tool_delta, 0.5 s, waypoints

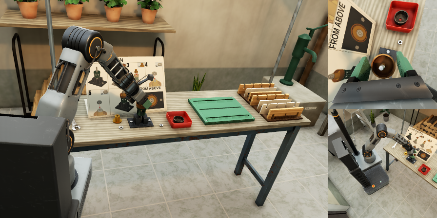R -19 652 1115, 50 76 41, 63 0 -78, 66. Base. Camera 778, 7 52 85, 99 -12 0

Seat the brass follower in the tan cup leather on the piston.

R510500488500500500505
